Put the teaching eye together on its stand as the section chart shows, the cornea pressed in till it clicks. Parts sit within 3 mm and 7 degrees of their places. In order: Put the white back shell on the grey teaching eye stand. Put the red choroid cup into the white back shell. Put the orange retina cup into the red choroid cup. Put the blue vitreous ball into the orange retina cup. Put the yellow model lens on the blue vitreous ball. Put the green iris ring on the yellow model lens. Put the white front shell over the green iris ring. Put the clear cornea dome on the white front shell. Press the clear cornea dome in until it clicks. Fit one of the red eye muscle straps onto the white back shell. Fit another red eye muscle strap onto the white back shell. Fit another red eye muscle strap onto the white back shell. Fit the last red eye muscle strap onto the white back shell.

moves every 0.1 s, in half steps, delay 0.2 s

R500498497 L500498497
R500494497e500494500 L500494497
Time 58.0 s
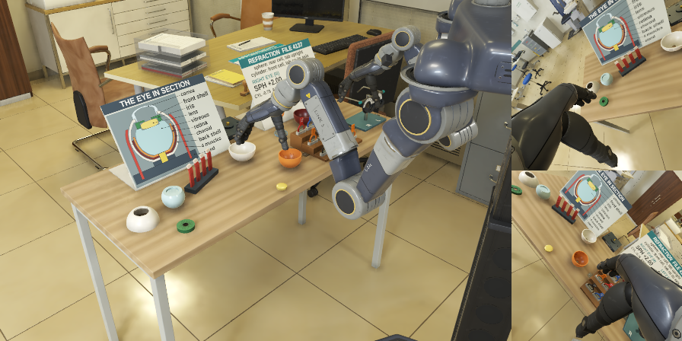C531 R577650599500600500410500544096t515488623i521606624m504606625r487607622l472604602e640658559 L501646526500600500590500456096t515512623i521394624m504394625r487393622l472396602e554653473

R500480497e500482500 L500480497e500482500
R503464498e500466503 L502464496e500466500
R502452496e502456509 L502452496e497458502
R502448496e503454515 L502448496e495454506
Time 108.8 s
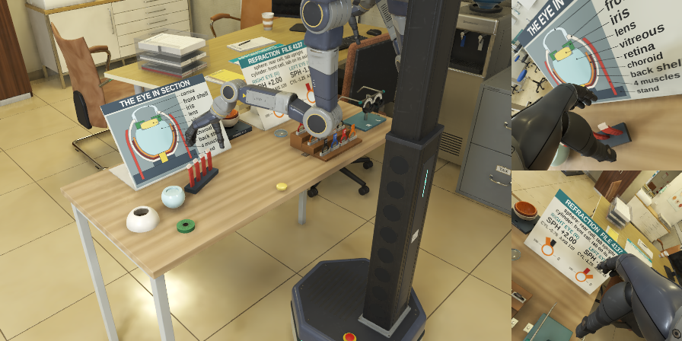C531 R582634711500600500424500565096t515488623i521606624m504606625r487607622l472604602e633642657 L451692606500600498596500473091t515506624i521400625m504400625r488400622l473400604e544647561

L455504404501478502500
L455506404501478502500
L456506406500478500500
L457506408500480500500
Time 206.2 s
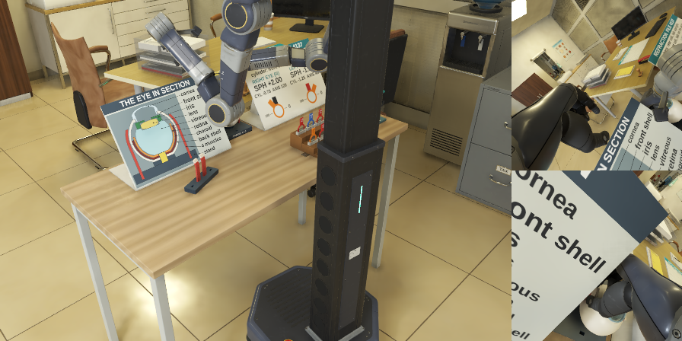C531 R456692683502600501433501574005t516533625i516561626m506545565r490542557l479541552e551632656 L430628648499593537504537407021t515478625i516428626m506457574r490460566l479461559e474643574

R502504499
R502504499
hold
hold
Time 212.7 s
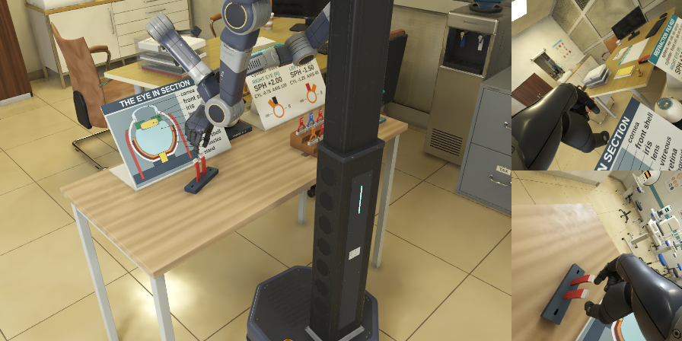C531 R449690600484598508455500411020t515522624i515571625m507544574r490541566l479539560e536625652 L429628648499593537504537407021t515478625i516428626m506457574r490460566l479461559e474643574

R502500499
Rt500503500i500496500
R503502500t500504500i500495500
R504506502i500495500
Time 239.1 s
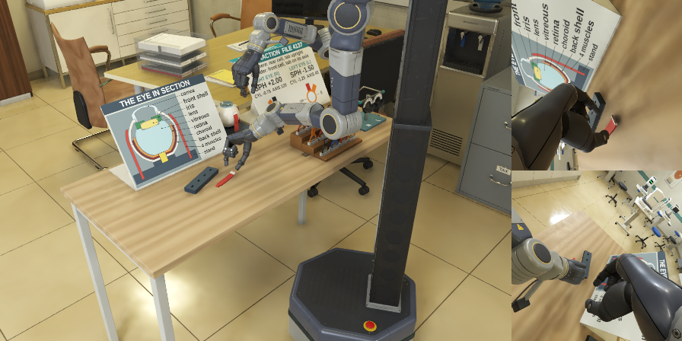C531 R490656635500600500435500424014t515526625i515567625m506544574r490541566l479539560e564634696 L474711607465579450583500444018t515477625i516430625m506457574r490460566l479461559e556647555

L502536499
L501534502500500503500
L501526502
L503514500500500500500
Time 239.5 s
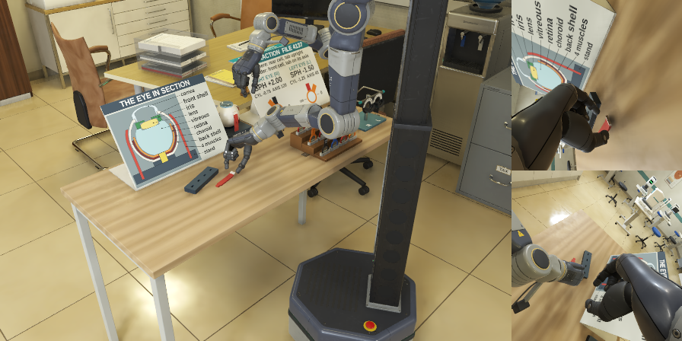C531 R490656635500600500435500424014t515526625i515567625m506544574r490541566l479539560e564634696 L474716607465578449583500444018t515477625i516430625m506457574r490460566l479461559e553646557

Li499500500
L503502498
hold
Lt502496500i500503500
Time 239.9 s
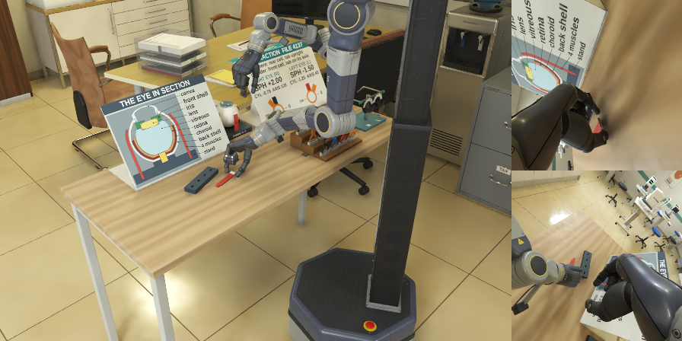C531 R490656635500600500435500424014t515526625i515567625m506544574r490541566l479539560e564634696 L474718607465578449583501444018t514476624i515430625m506457574r490460566l479461559e552646557

L502502496t502495500i500504500
Li500504500
L502502496t501494500i500505500
L502502496i501505500
Lt502495500i501506500
Lt502495500i501506500
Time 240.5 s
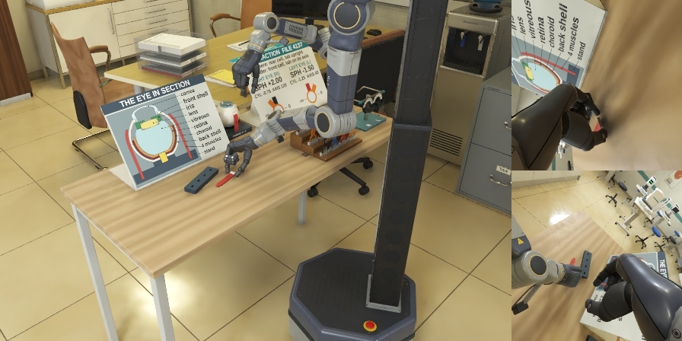C531 R490656635500600500435500424014t515526625i515567625m506544574r490541566l479539560e564634696 L474718607465578449583501444013t513473625i515432625m506457574r490460566l479461559e552646557

Lt501495500i501507500
Lt501495500i501508500
Lt501499500i501507499
Lt501495498i501508497m500500499
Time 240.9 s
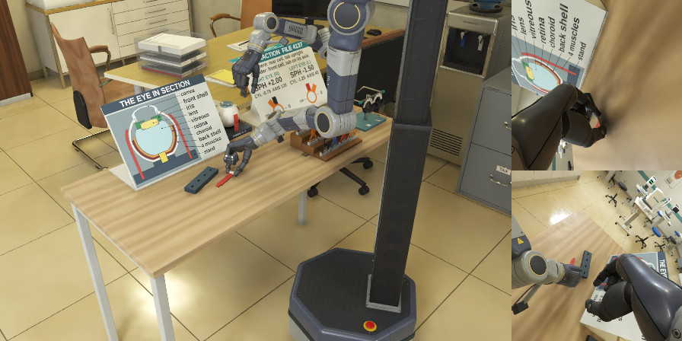C531 R490656635500600500435500424014t515526625i515567625m506544574r490541566l479539560e564634696 L474718607464578449583501444006t514467625i515436627m506457574r490460566l479461559e553646557

Lt501492497i502511496m500500497r500500497l500500498
hold
Lt501491498m500500497r500500497l501500497
Lm500500497r500500497
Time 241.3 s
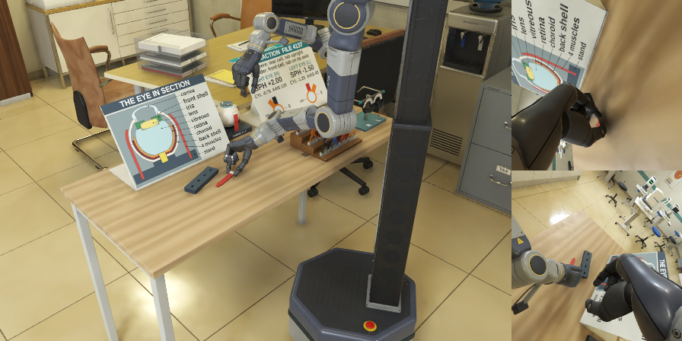C531 R490656635500600500435500424014t515526625i515567625m506544574r490541566l479539560e564634696 L474718607464578449583501444004t514467624i515438626m506456572r490460564l479461558e553646557

R502486499 L504494495m500500497l501499498
R503460498 L504476495m500500497r500500497l500500498
R503438498 L498458497501498502500t501493498i501508498m500500497l500500498
R503430498 L496454498502492506500t501494499i500506499r500499498l500499498
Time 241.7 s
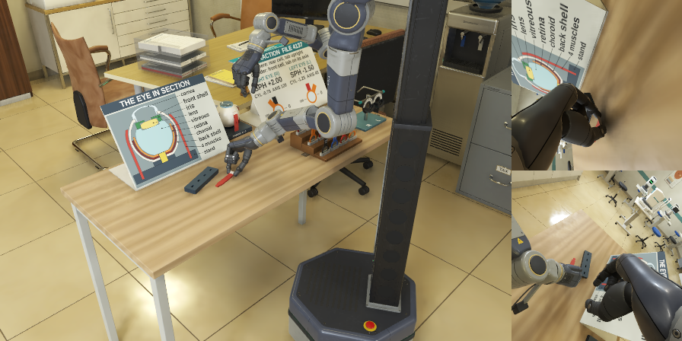C531 R490653635500600500435500424014t515526625i515567625m506544574r490541566l479539560e562633697 L474717606465578449583501444004t514467625i516438626m506456569r490460561l479460555e554647556

R503444498 L494460495505486511500r500498500l500499500
R503472498 L492470496510480517500t501493498i501506498m500500501
L494478495513476521500
L492480496514474519500
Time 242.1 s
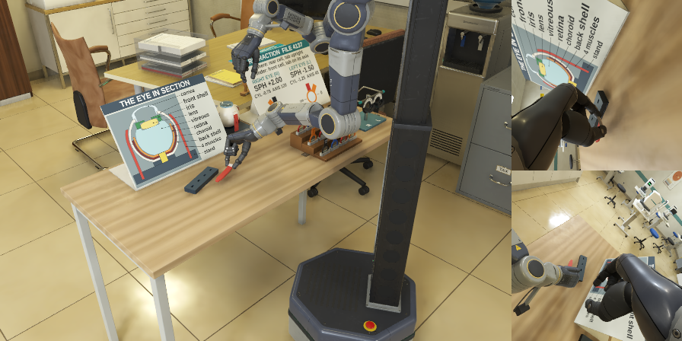C531 R490641635499600500435499424014t515526625i515567625m506544574r490541566l479539560e556629699 L473709606464578449586506449005t514467625i515438626m507456566r490459559l479460553e556647556

L490482493514474519500
L490484493514474519500
L490484493519474519500
L490484493519476519500
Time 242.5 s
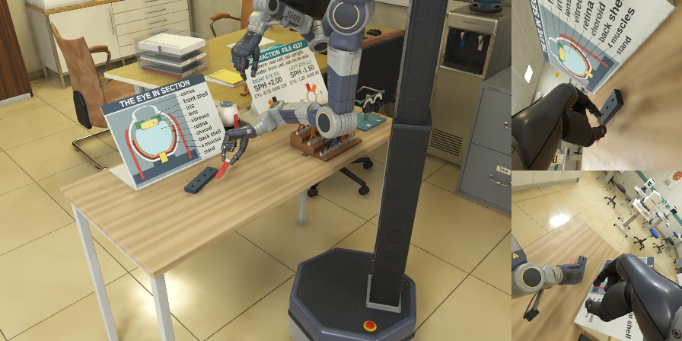C531 R490641635500600500435500424014t515526625i515567625m506544574r490541566l479539560e556628699 L471705605462578450592524468005t514467625i515438626m507456568r490458560l478459554e553646557

L488486491517476517500
L487484492519476516500
L488486491522476516500
L488486491522478516500
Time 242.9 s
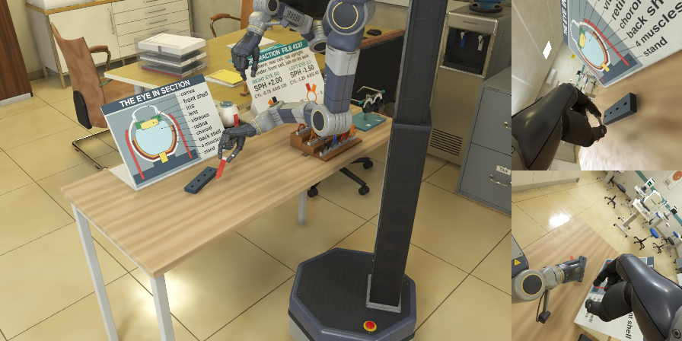C531 R490641635500600500435500424014t515526625i515567625m506544574r490541566l479539560e556628699 L468701604461579454591539490005t514467625i515438626m507456568r490458560l478459554e550646559

L487486489523478515500
L487486489523478515500
L487488489525480514500
L486488491525482514500
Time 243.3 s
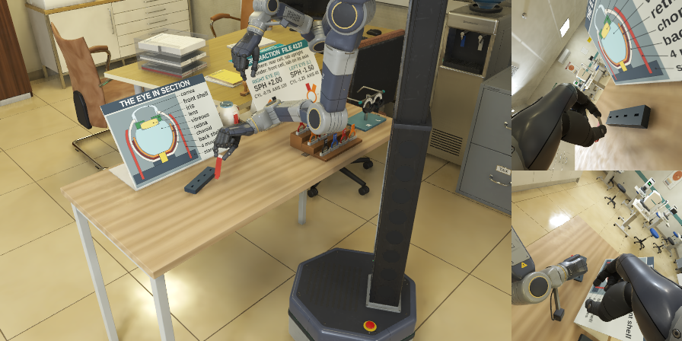C531 R490641635500600500435500424014t515526625i515567625m506544574r490541566l479539560e556628699 L465699602459582461586550514005t514467625i515438626m507456568r490458560l478459554e547646560

L485488489527482513500
L486488488527482513500
L486488488528482511500
L487490489528482511500
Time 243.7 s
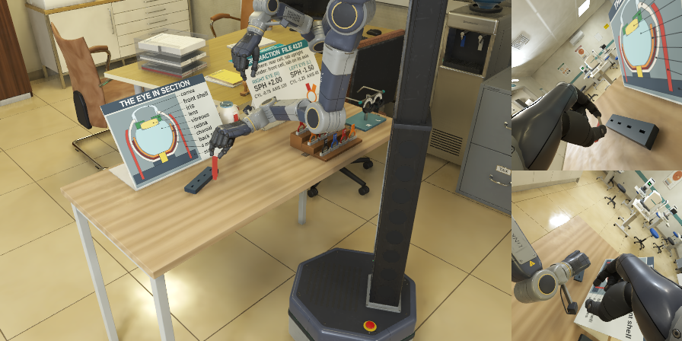C531 R490641635500600500435500424014t515526625i515567625m506544574r490541566l479539560e556628699 L461696601455584471577553536005t514467625i515438626m507456568r490458560l478459554e546646561

L487490489529484513500
L486490488529486513500
L486490488531488512500
L486490488531488512500
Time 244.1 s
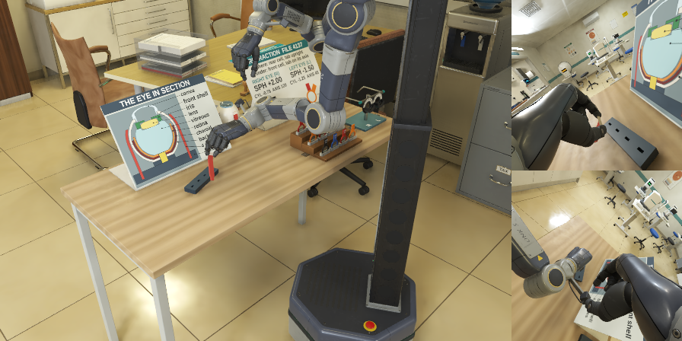C531 R490641635500600500435500424014t515526625i515567625m506544574r490541566l479539560e556628699 L457694599449585485564549559005t514467625i515438626m507456568r490458560l478459554e547646561

L486490488531488512500
L486490488533490511500
L489492488533492511500
L488492487533492511500
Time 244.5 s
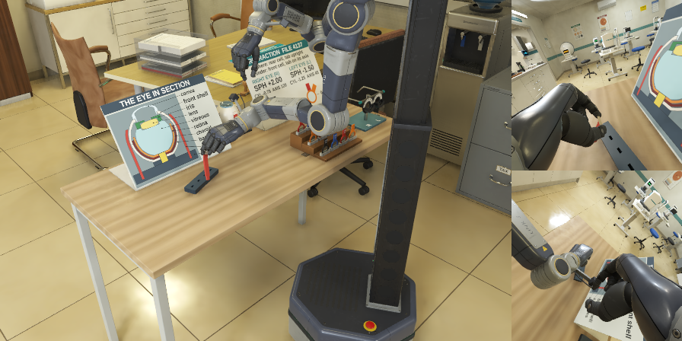C531 R490641635500600500435500424014t515526625i515567625m506544574r490541566l479539560e556628699 L453692597442582500554538575005t514467625i515438626m507456568r490458560l478459554e549646559

L486494488533494511500
L486494488534494510500
L486494488534496510500
L485496486533498511500
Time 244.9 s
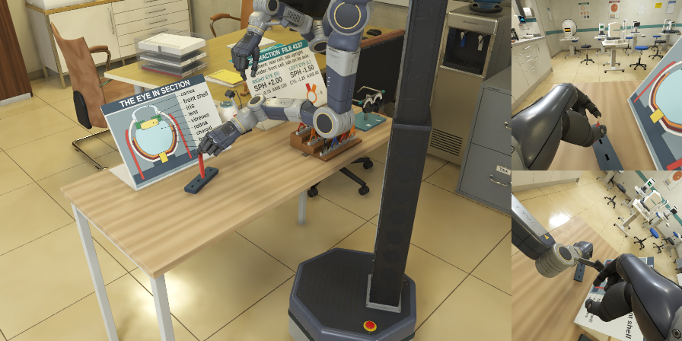C531 R490641635500600500435500424014t515526625i515567625m506544574r490541566l479539560e556628699 L450690595436575517547521586005t514467625i515438626m507456568r490458560l478459554e553646557

L483502487529498509500
L487514489522500506500
L490518493512500503500
hold
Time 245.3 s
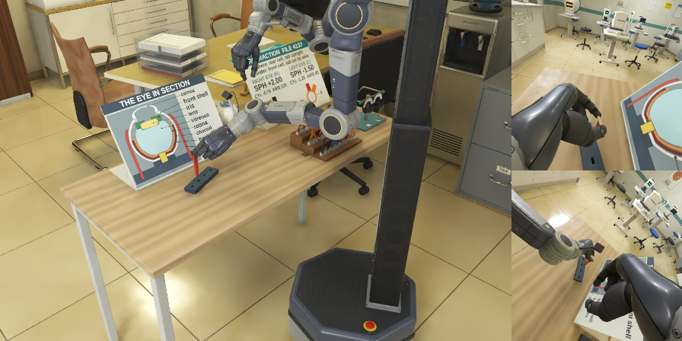C531 R490641635500600500435500424014t515526625i515567625m506544574r490541566l479539560e556628699 L446690593431566531545505589005t514467625i515438626m507456568r490458560l478459554e556647556

L499500498
L502498499500500500500
hold
L506500498
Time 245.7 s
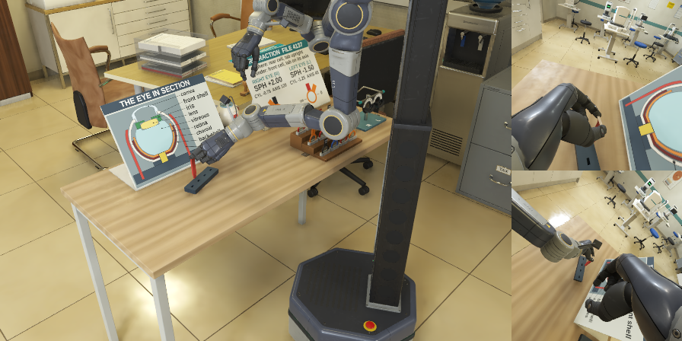C531 R490641635500600500435500424014t515526625i515567625m506544574r490541566l479539560e556628699 L444692593430563535545500589005t514467625i515438626m507456568r490458560l478459554e556647557

L512500493
L516500491500498503500
L518500491
L517500493498500501500
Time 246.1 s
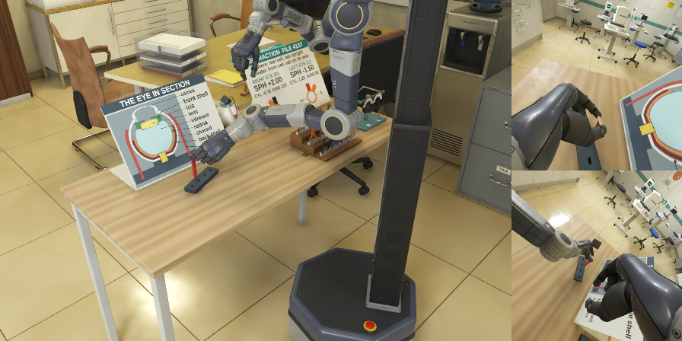C531 R490641635500600500435500424014t515526625i515567625m506544574r490541566l479539560e556628699 L446692592430563535545500589005t514467625i515438626m507456568r490458560l478459554e558647556

hold
hold
hold
hold
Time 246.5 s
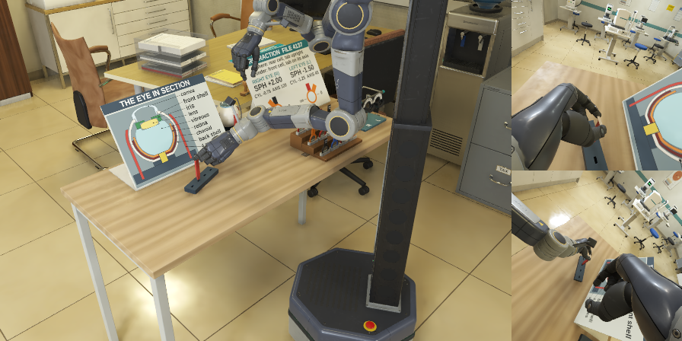C531 R490641635500600500435500424014t515526625i515567625m506544574r490541566l479539560e556628699 L448692591429562534544502590005t514467625i515438626m507456568r490458560l478459554e560647556

L503502500
L503504500500498500500
L503504500
L502504499
